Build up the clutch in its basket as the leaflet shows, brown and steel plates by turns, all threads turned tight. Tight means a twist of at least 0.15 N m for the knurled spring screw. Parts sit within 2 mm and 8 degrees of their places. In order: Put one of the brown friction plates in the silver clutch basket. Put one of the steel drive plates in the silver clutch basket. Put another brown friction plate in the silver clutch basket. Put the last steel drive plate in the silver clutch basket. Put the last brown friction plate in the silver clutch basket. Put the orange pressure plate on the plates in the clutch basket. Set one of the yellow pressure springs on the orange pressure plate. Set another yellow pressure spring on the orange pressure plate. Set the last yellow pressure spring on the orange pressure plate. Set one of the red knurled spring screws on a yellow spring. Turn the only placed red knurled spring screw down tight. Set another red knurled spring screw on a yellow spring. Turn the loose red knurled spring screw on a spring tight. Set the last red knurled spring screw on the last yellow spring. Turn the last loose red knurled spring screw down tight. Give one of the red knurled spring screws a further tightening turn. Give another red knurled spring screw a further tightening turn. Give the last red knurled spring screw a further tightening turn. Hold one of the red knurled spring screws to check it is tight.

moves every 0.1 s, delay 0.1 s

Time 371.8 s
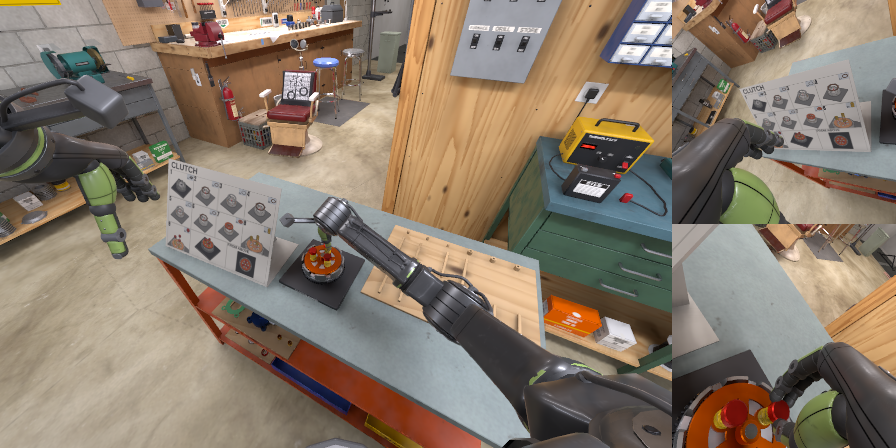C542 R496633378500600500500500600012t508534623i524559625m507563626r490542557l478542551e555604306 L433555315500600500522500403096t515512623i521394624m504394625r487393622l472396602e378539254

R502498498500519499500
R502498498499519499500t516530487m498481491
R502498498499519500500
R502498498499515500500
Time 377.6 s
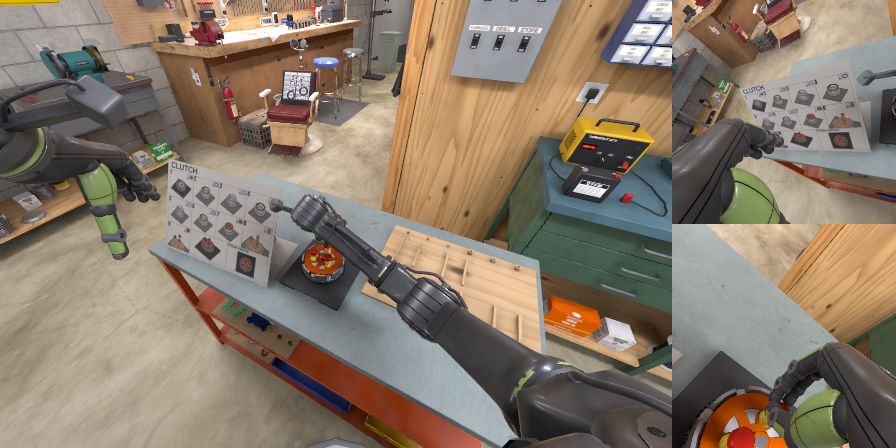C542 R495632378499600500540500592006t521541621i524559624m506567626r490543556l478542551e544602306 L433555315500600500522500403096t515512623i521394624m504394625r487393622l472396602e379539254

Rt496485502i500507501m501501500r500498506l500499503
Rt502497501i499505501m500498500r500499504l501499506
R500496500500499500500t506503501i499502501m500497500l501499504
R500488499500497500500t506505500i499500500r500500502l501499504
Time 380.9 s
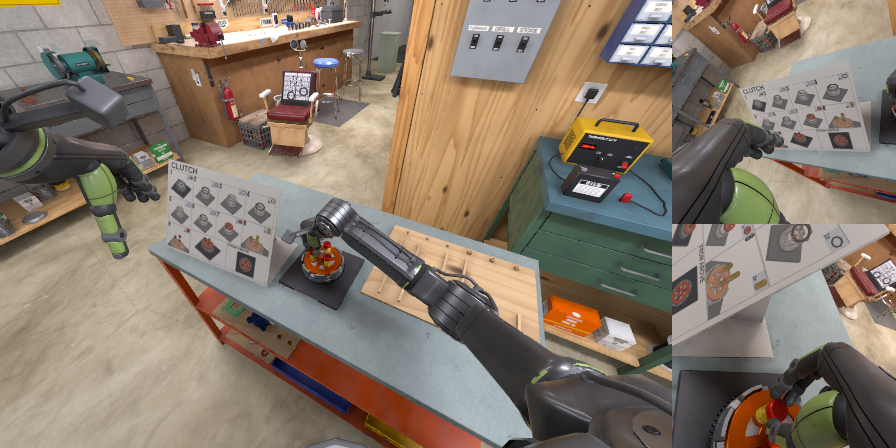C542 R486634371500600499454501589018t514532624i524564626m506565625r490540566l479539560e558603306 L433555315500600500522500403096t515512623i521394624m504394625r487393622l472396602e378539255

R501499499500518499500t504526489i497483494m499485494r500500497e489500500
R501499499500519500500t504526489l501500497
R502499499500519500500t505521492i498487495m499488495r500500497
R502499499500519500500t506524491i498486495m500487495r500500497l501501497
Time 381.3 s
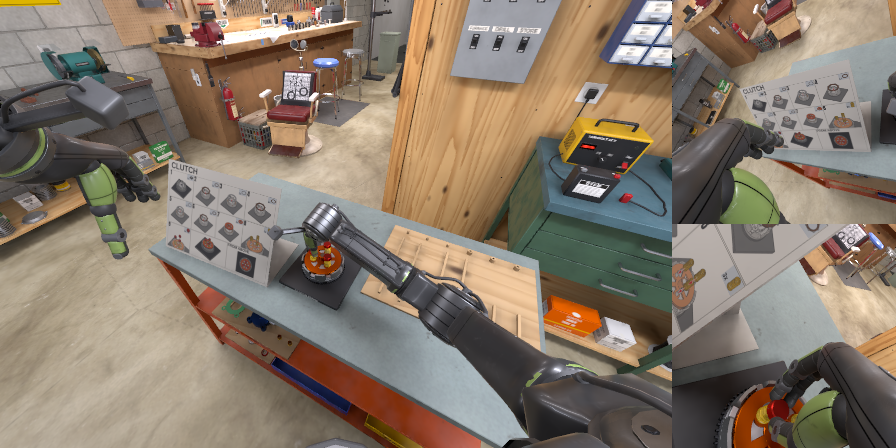C542 R486634371500600499480501598013t512534623i524561625m506563625r491540563l479539557e554605305 L433555315500600500522500403096t515512623i521394624m504394625r487393622l472396602e378539255

R502499499500519499500t507527489i497484494m500485494
R502499499500518500500t508528487m499485493r499500497l500500498
R501499499500518500500m499484493l500500498
R502499499500519500500t509528488r500501497l500500498
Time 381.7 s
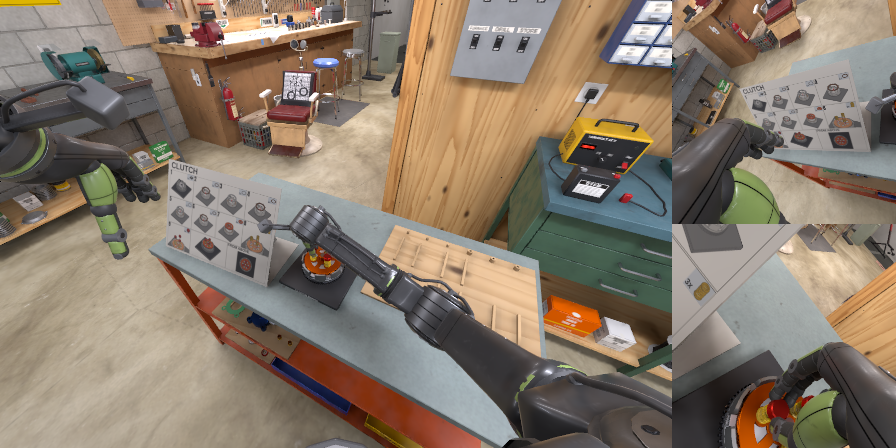C542 R486634371499600500507500600013t511534623i524561625m506563625r490540560l479540554e548605304 L433555315500600500522500403096t515512623i521394624m504394625r487393622l472396602e378539255

R502499499499519499500i497484494l500501498
R502499499499519499500
R502499499500518500500t510528488r499501499l500501499
R502499499500511500500
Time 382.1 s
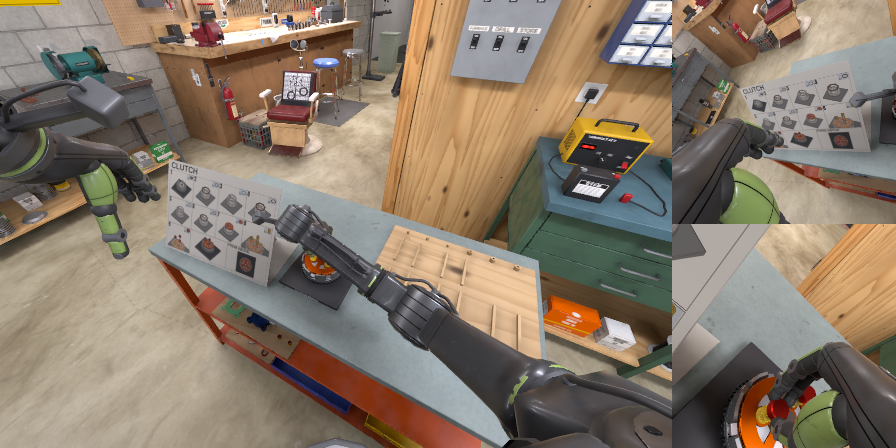C542 R486634371500600500534500594013t511534623i525560625m507563625r490541557l479541552e540604304 L433555315500600500522500403096t515512623i521394624m504394625r487393622l472396602e378539255

Rt511528488r499501499l500501499
hold
Rt512528487r500501499
Rt509522492i497488496m499488495
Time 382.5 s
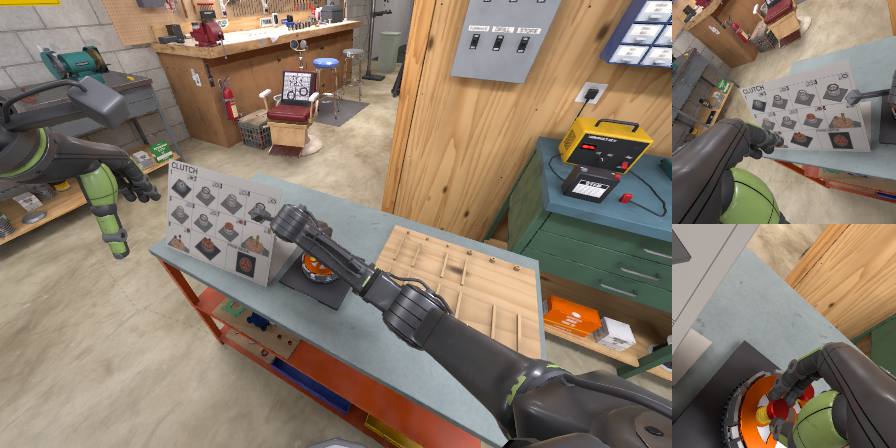C542 R486634371500600500540500592013t511534623i525560625m507563625r490542556l478542551e537603304 L433555315500600500522500403096t515512623i521394624m504394625r487393622l472396602e378539255

R502499499500495500500t503508498i499496499m500496499
R502499499500487500500t499499500i500501500m500501500r500499500
R502499499500476500500t500497500i500503500m500503500e524503503
R502499499500466500500t499496500i500504500m500504500
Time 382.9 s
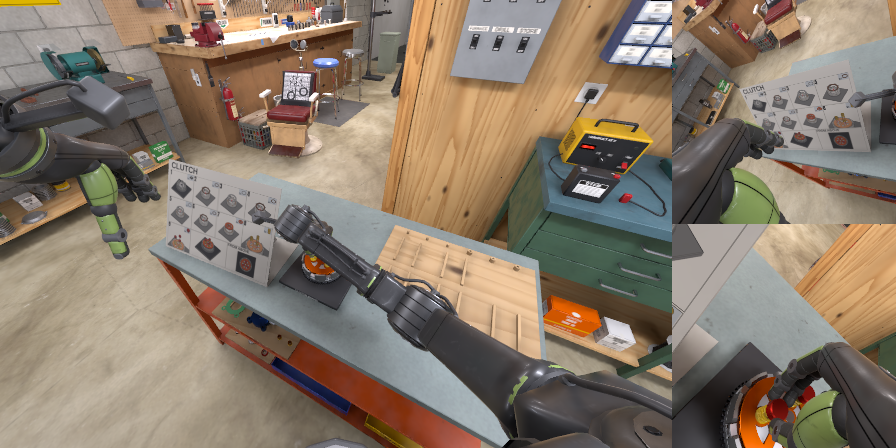C542 R486634371500600500528500596016t512532624i526562626m507564625r490542556l478542551e539604304 L433555315500600500522500403096t515512623i521394624m504394625r487393622l472396602e378539255

R502499499500461500500
R502499499500460501500t500498500m500500499
R501498499500460501500t501498500i499502500m500499500r500500502l500499501
R501498499500463501500r500500503
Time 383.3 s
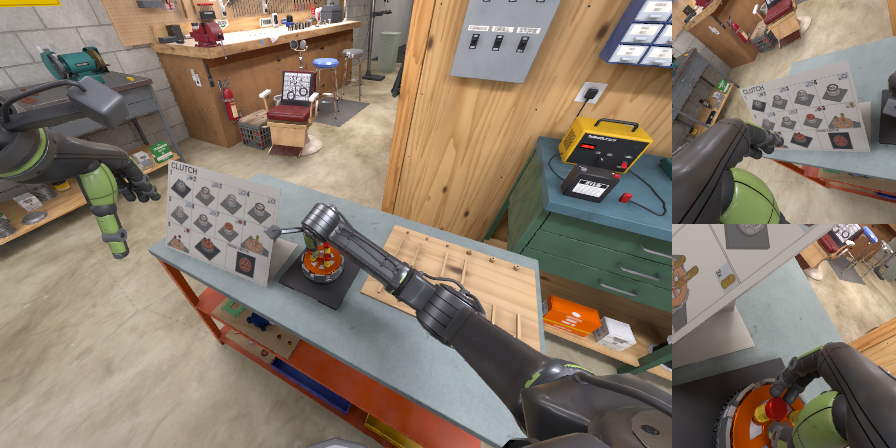C542 R486634371501600499473501596022t511529624i526565626m507567625r490542556l478542551e552605305 L433555315500600500522500403096t515512623i521394624m504394625r487393622l472396602e378539255

R501497500501476501500t501499500r500500503l500499501
R501498500t502499501r500500503l500500503
Rr500500504l501499503
Rt502500501i499500500r500500504
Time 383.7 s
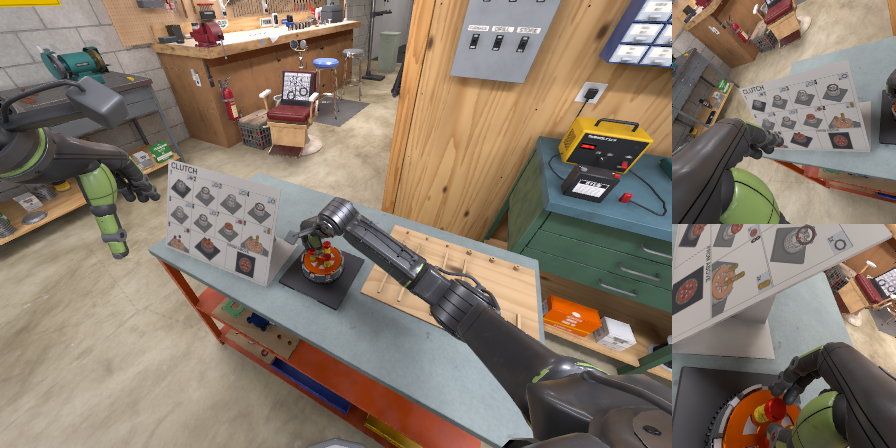C542 R486634371501600500447500585024t513527624i524567626m507566625r490541560l478541554e559603306 L433555315500600500522500403096t515512623i521394624m504394625r487393622l472396602e378539255

Rt502505500i499494500m499495500r500499506l501498505
R500499498t501506500r500499504
Rt501506500i500494500m500495500
Rt500505500i500499500m500500499
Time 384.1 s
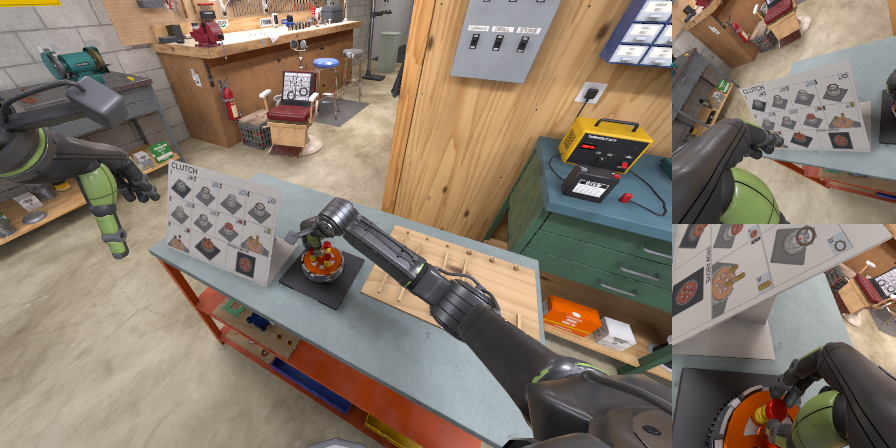C542 R486634371500600500447500585017t515531625i524563626m506563626r490540566l479539559e559603306 L433555315500600500522500403096t515512623i521394624m504394625r487393622l472396602e378539255

R501500498500501500500t501511496i499492497m500494497r500500499l500501500
R501500498500507500500t503522491i498487495m499488495r500500497l501501498
R500499499500514500500t504531486i497481493m499483493
R500499499500518500500t505529487r500500497l501500497
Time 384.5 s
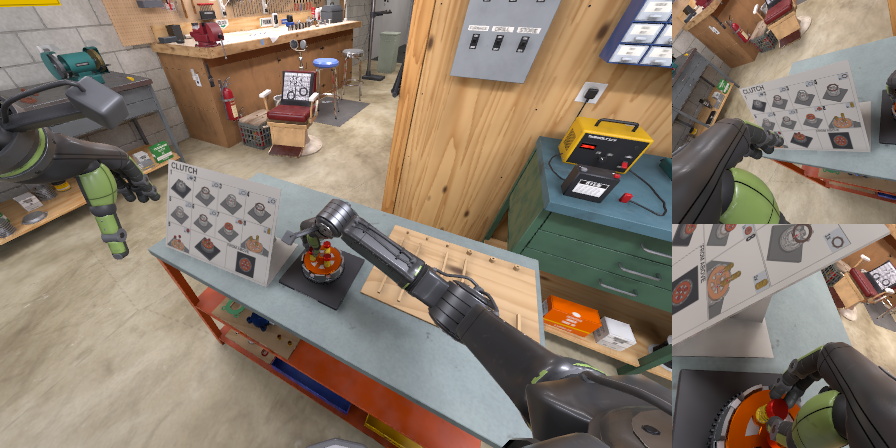C542 R486634371500600500453500588013t514534624i524562625m506562625r490540564l479539558e558604306 L433555315500600500522500403096t515512623i521394624m504394625r487393622l472396602e378539255

R501499499500519500500t506529487r500500497
R501499499499519500500i497484494l500500498e488500500
R501499499499519500500t509530487m500483492r500500497l500500498
R501499499500519500500
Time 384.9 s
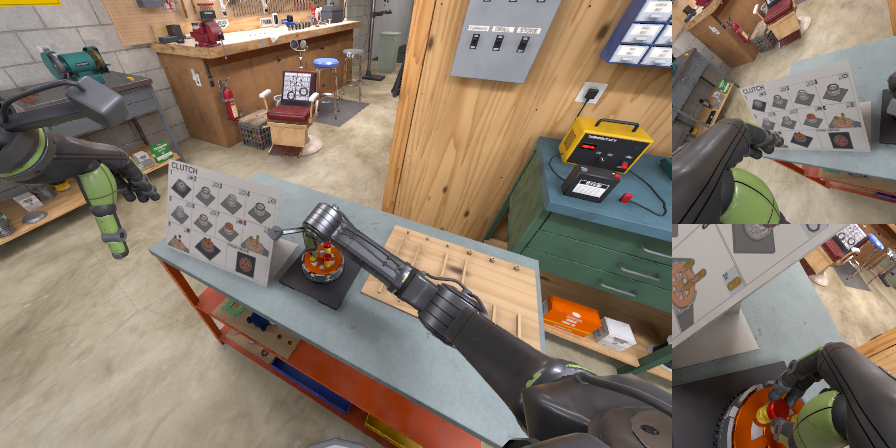C542 R486634371500600499479501598011t510534623i525559625m506562625r490540561l479539555e554605305 L433555315500600500522500403096t515512623i521394624m504394625r487393622l472396602e378539255

R501499498500519500500t511529487m499483492r500501497l500501498
R501499498500519500500
R501499499499519500500t514529487i495486494m498482491r500501497l500501498
R501499499499519499500
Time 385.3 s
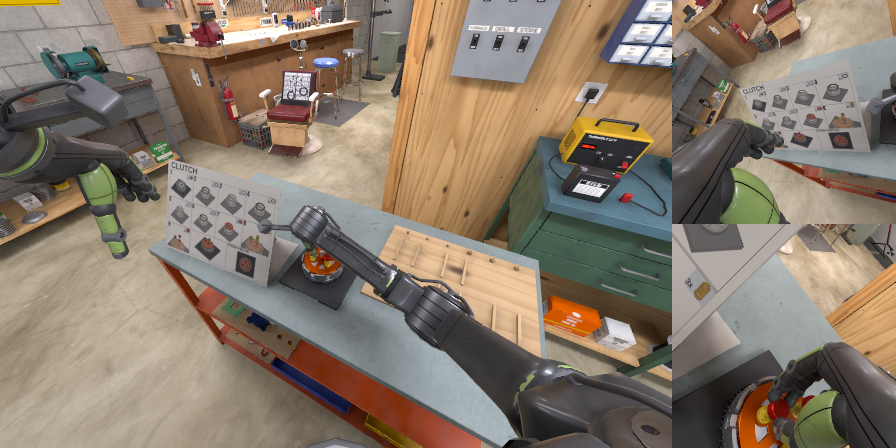C542 R485634371500600500507500600010t508536623i526559625m506563625r490541558l479540553e547605304 L433555315500600500522500403096t515512623i521394624m504394625r487393622l472396602e378539255

R501499499500519499500
R501499498500519500500t516529487i495485494r500501499l500501499
R501499498500518500500
R502499498499511500500t517529486
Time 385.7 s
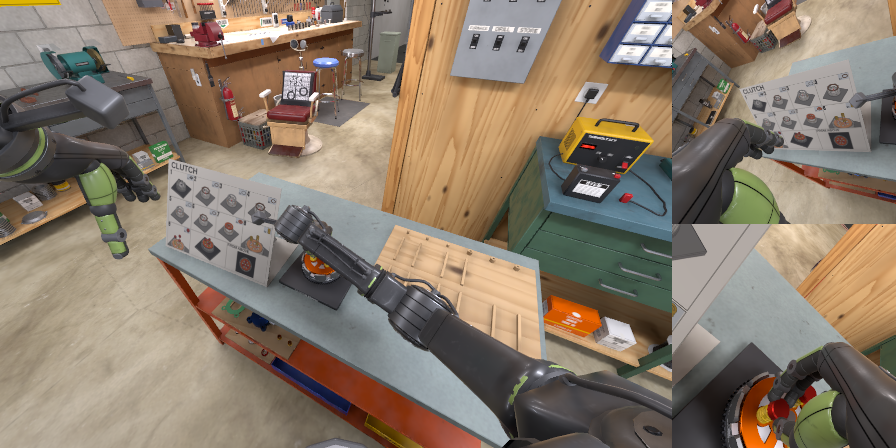C542 R485634371500600500534500594011t508536623i525559625m506563625r490542556l478541551e540604304 L433555315500600500522500403096t515512623i521394624m504394625r487393622l472396602e378539255

R502499498499504500500
Rt518529486i495484493m499481491r499501499
hold
Rt514522491i496487495m500486494
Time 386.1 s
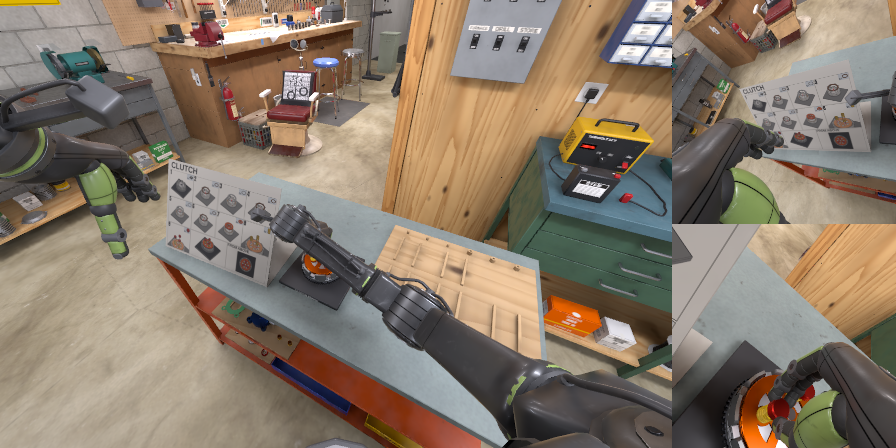C542 R485634371500600500540500592011t509535623i525560625m505563625r490542556l478542551e537603303 L433555315500600500522500403096t515512623i521394624m504394625r487393622l472396602e378539255

R502499498500495500500t505508498i499495498m501495498r501500500
R502499499500487500500t499499500i501500500m501501500
R502499499499476500500t499497500i501502500m500503500e523502503
R502499499500466500500t499495500i500504500m500505500
